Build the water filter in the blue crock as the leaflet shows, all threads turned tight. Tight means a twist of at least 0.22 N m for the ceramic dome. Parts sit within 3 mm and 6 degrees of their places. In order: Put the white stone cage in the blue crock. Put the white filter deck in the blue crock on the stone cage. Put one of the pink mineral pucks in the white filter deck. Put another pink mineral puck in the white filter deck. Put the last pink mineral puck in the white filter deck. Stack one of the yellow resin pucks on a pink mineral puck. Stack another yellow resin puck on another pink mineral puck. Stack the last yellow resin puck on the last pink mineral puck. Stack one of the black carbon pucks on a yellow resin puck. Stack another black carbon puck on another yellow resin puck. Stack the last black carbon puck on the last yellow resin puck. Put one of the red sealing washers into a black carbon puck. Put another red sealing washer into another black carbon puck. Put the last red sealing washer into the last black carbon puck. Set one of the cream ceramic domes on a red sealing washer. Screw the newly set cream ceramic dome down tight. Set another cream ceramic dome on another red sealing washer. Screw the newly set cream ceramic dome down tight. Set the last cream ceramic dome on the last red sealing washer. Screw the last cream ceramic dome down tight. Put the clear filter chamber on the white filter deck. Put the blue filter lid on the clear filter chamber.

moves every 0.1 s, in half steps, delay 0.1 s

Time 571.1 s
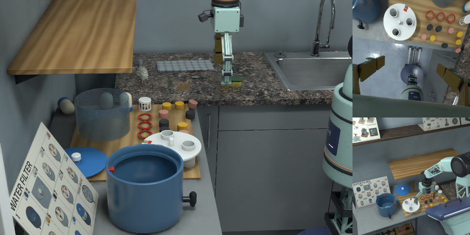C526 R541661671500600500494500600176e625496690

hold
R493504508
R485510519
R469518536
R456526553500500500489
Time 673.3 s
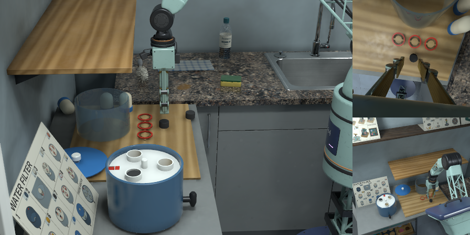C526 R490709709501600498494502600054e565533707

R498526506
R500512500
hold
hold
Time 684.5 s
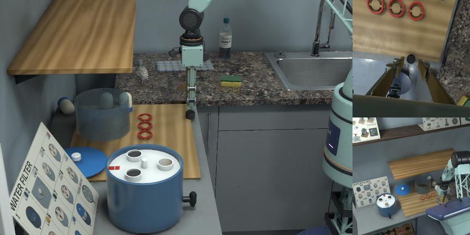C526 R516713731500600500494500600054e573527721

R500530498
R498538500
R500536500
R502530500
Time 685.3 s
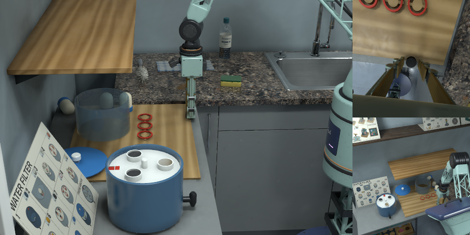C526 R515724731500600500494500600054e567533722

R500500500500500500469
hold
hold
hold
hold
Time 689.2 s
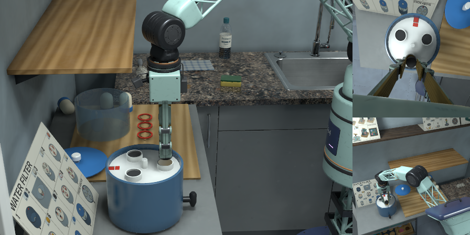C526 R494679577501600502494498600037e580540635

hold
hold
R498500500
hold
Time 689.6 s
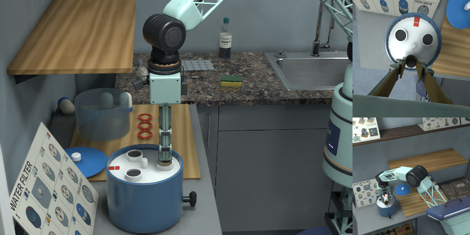C526 R494681577500600500494500600037e580539635

hold
R500502500
R500504500
R500506500
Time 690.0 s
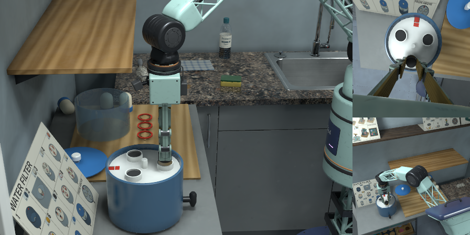C526 R494681577500600500494500600037e579540635

R500508500
R500510500
R500510500
R500508500
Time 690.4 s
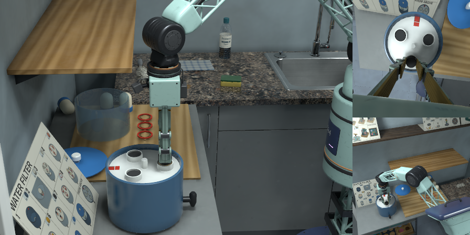C526 R494683577500600500494500600037e579540635

R500508500
R500510500
R500510500
R500508500
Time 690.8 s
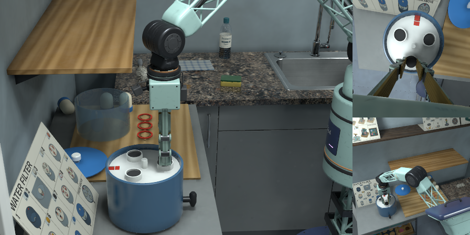C526 R494685577500600500494500600037e578541634

hold
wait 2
R500500500500500500516
hold
hold
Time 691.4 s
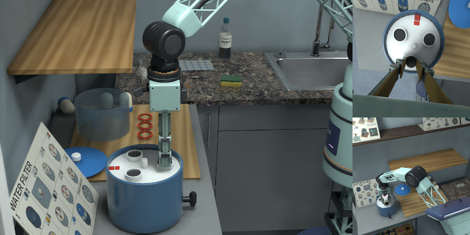C526 R494686577500600500494500600037e578542634

hold
hold
hold
hold
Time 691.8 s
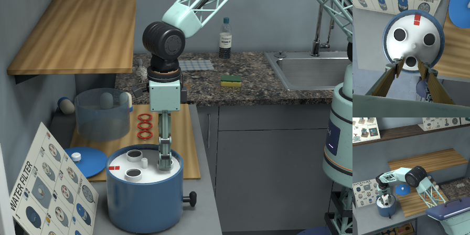C526 R494686577500600500494500600054e578542634

hold
R500482500
R500468504
R502464526
R502476552500498500500
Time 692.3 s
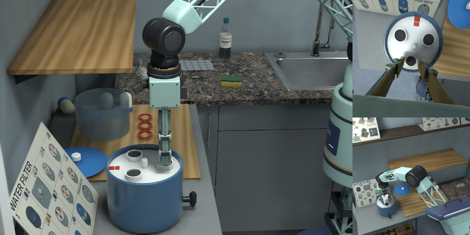C526 R494682577500600500494500600054e579540635

R502486584500494500500
R503496608500490502506
R499510624500482504500
R497518628500476506513
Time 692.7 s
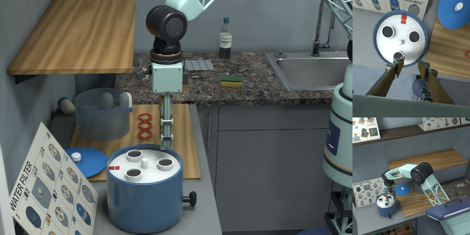C526 R494679594499600500490500599054e582532645

R491528626500474506500
R487538625501472508506
R483546623501472508500
R484552617499472508500
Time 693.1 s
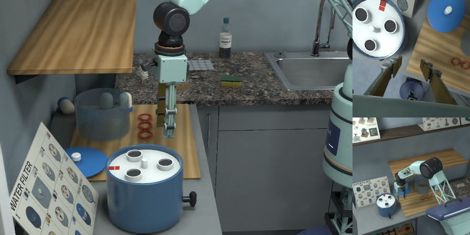C526 R493684618494600497473501596070e582525661

R482558615499472508500
R480562615499472508500
R476562613499472508500
R472558614497472508500
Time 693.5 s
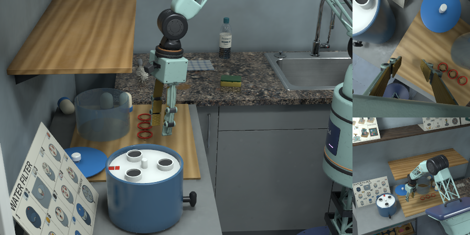C526 R489698647489599492449501586073e575527675

R466546614497476508500
R460538614498482506500
R459526601500486506500
R460516587502492504500
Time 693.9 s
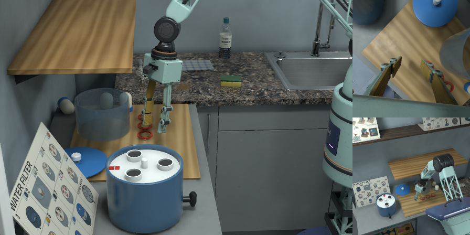C526 R482708669486598487435501576073e566533691

R467510570502498502500
R472512552502500502500
R484518531
R491518511
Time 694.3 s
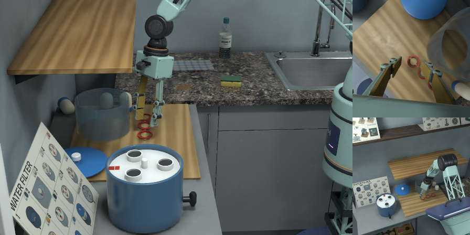C526 R474712689486598485431501572073e560538702

R498512502
hold
hold
hold
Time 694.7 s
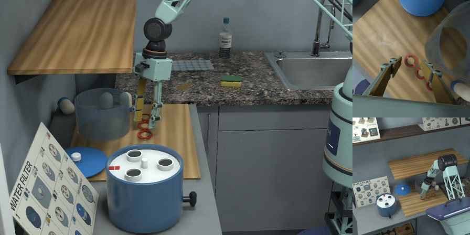C526 R473714690485598486431500572073e559539703

R502510500
R504522500
R500530498
R496530498
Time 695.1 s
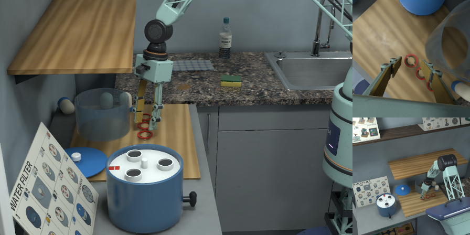C526 R473717690485598486431500573073e558540702

R496530500
R498530502
R500524500
R500516500
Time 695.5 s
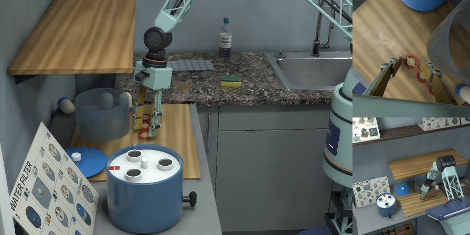C526 R473723690485598486431500573073e554545702

R500506500
hold
R500500500
R500500500500500500471
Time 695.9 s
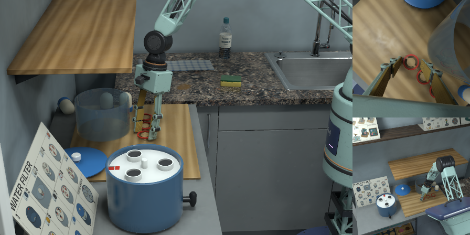C526 R473726690485598486431500573073e553546702

hold
hold
hold
hold
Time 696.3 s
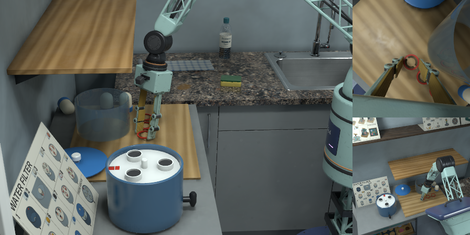C526 R473726690485598486431500573058e553546702

hold
R500482500
R504464494
R518446477
R529440454
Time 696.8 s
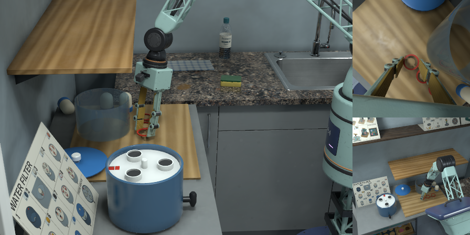C526 R473721690485598486431500573058e555543702

R543436427
R550436407
R551438399
R547436397500498494500
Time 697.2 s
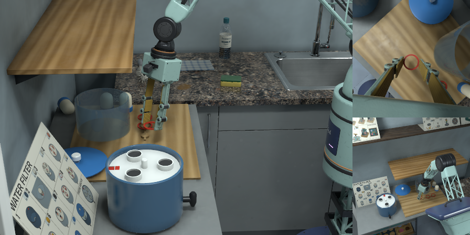C526 R481708675483598486432498573058e567531693

R539434394501498492500
R534432392503498492500
R526430392503500492500
R520432391503500492500
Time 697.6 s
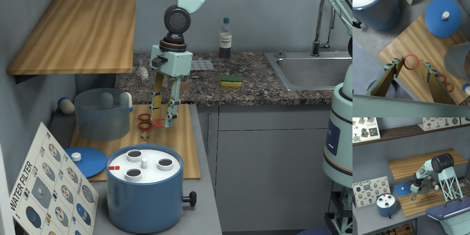C526 R490693652486598489431498573058e580522680

R512436389502498494500
R510440386502498494500
R504448382500500494500
R498456378500500494500
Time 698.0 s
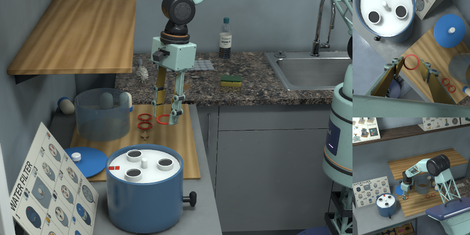C526 R494678628490599492431498572058e587519668

R491470373500500494500
R483482371502500494500
R469494372
R459506375500498498500
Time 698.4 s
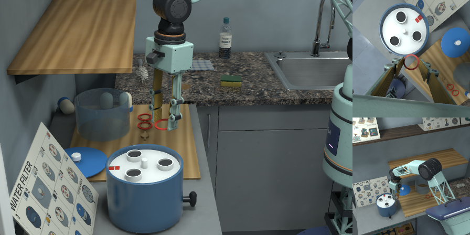C526 R493670601494600496432499573058e586525653

R448520384498500498500
R439530392498500500500
R440536408
R447538422
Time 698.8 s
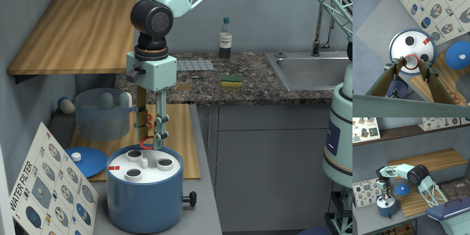C526 R484672579498600498431500573058e576543636

R458540443496500504500
R469542462
R481536481
R492526493
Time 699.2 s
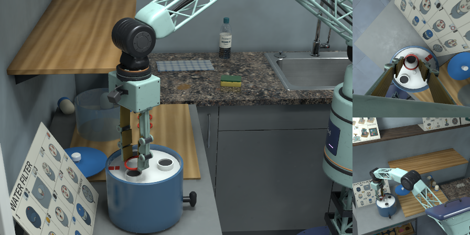C526 R474680564498600499431500573058e567558627

R498512500
hold
hold
hold
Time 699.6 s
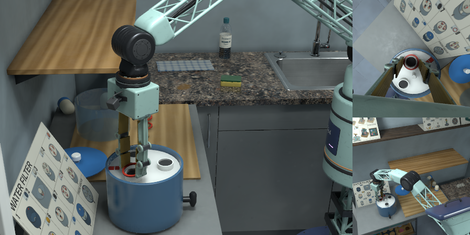C526 R472685562497600497431500573058e567559627

R500502500
R502506500
R502508500
R500508502
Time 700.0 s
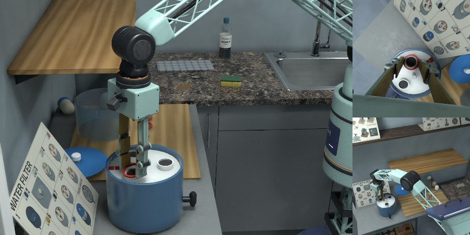C526 R472685562497600497431500573058e567559627

R500506502
R502504502498500502500
R504502502496500504500
R504500504494500506500
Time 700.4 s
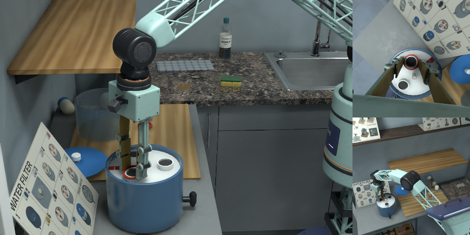C526 R473687563496600497431500573058e567559627

R504502504493500508500
R504502502491500509500
R502504502491500509500
R502504502491500509500
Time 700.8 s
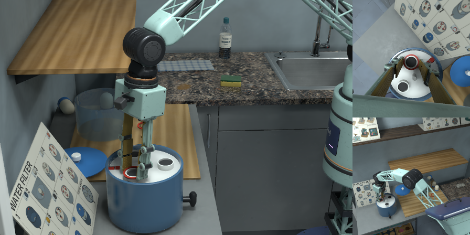C526 R473687563489599490431500573058e570553630

R502508500493500508500
R502508500496500504500
R500508498
hold
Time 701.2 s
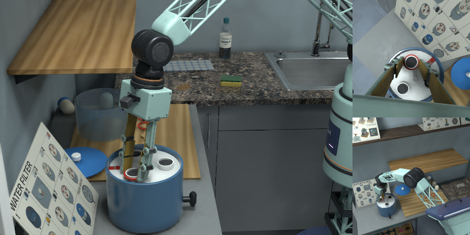C526 R474689563485598486431500573058e572549632

hold
hold
R500500500500500500516
hold
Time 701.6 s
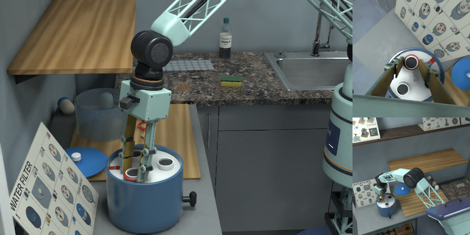C526 R474689563485598486431500573058e572549632

hold
hold
hold
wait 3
R500482500
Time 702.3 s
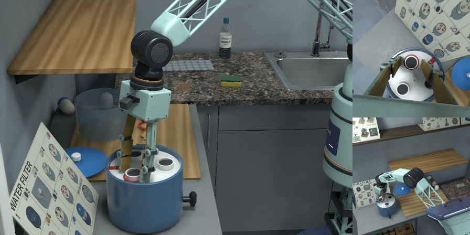C526 R474689563485598486431500573074e572549632

R502464504
R516456525
R531462548
R541468571
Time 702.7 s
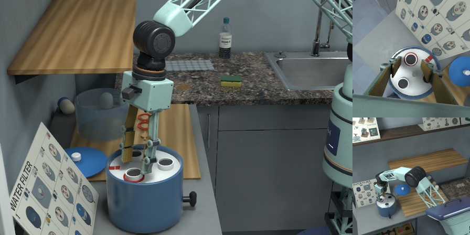C526 R476682567485598486431500573074e575545634

R548476590
R549486600
R545492601
R537500605
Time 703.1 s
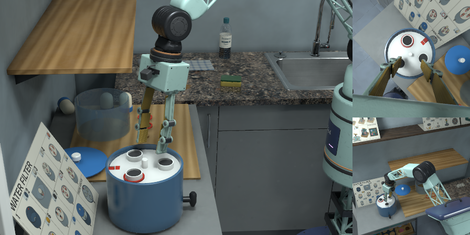C526 R485678583484597485431500573074e583530646

R529508608
R521514608
R513520609
R507528607
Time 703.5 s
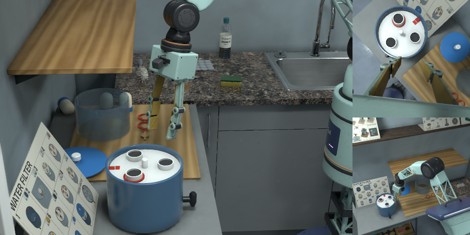C526 R492680610484597485431500572074e587522659

R503532606
R499536604
R497540604
R491544602
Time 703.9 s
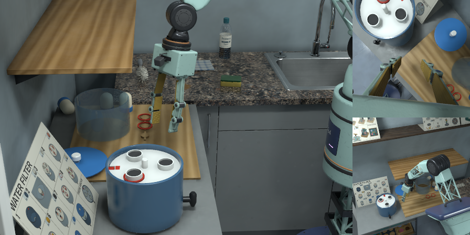C526 R492687633485598485431501572074e585520670

R489548599
R487548599
R487548599
R481546599
